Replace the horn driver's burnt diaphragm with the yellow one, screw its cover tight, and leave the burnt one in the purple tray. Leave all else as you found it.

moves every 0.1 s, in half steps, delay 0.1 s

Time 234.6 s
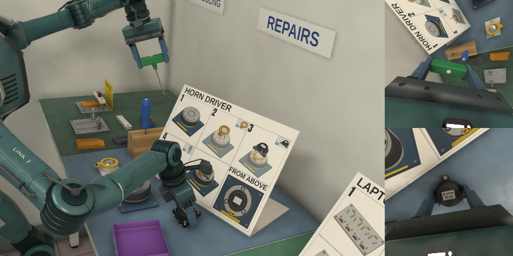C525 R511677486530594515545500411077e452625416 L479597564535594503407534514076e411573612

hold
hold
hold
R494482498500500500492
R487462495
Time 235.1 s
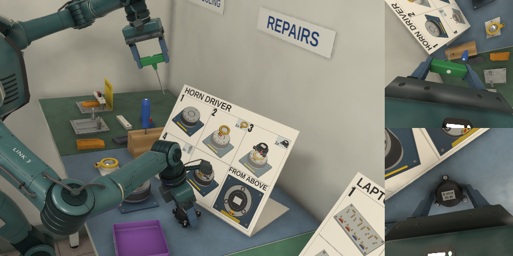C525 R510676486530594516545500411080e452624415 L479597564535594503407534514076e411573612

R475446498
R462440506500498500500
R447436517500496500500
R435438528499494502500
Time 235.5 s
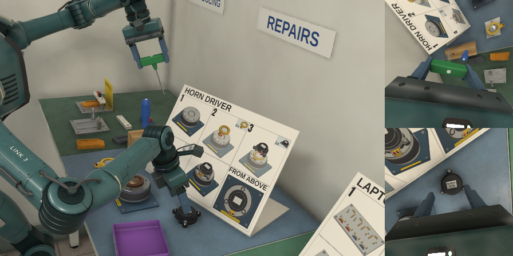C525 R503663487530594516547500412072e452621412 L479596564535594503407534514076e411573612

R426444535499494502500
R423450539500494500500
R417462538500494500500
R414476540499494502500
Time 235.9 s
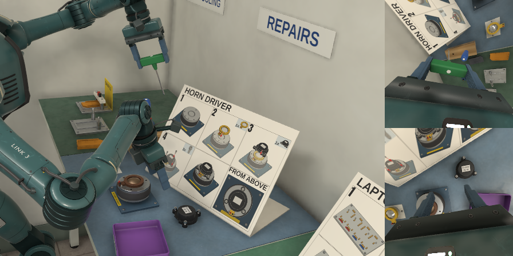C525 R488653494530594517550500413072e453619413 L479597564535594503407534514076e411573612

R415496542499494502500
R423512543500492500500
R453526532
R483532517
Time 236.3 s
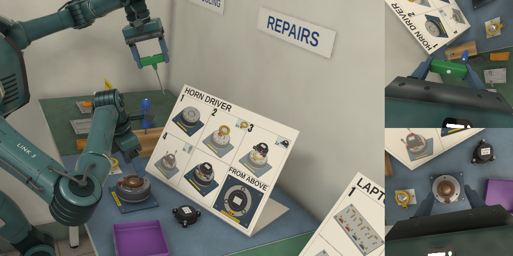C525 R472653502529594518554499416072e455622419 L479596564535594503407534514076e411573612

R498524506
hold
hold
hold
hold
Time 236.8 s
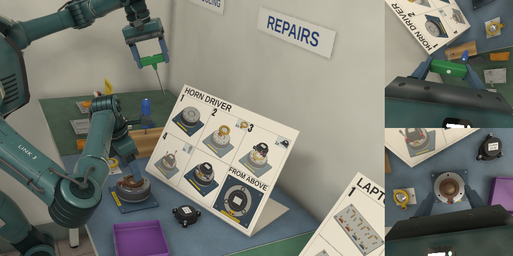C525 R471657504529594518554500416072e454624421 L479596564535594503407534514076e411573612

R503510503
R507520505
R509528505
R509528505
R507520505
